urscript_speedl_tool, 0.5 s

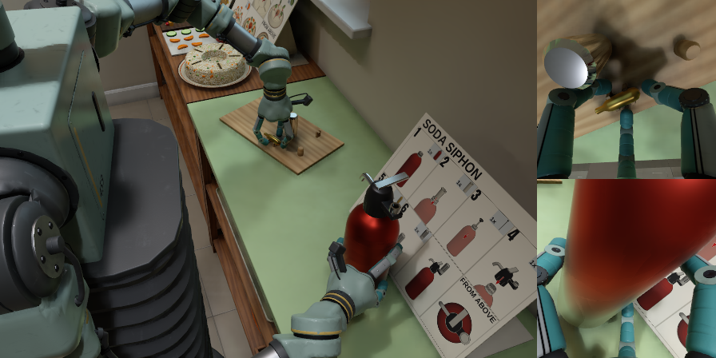R 209 750 554, 57 24 78, 81 0 -59, 110, tips 0 -77 146, 48 30 148, -47 29 148. L 19 821 1030, 3 100 2, 68 0 -74, 42, tips 0 29 147, 25 -14 147, -25 -14 147. Base. Camera 850, 0 69 73, 100 0 0

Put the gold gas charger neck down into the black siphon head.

speedl(in_tool([0.000, 0.000, 0.000, 0.00, 0.00, 0.00]), a=5) # right
rq_move(85) # right
set_thumb([0.000, 0.000, 0.000]) # right
set_index([0.000, 0.000, 0.000]) # right
set_middle([0.000, 0.000, 0.000]) # right
speedl(in_tool([0.000, 0.000, 0.000, 0.00, 0.00, 0.00]), a=5) # left
rq_move(213) # left
set_thumb([0.000, -0.022, 0.000]) # left
set_index([-0.019, 0.010, 0.000]) # left
set_middle([0.015, 0.008, 0.000]) # left
set_base([0.000, 0.000, 0.000])
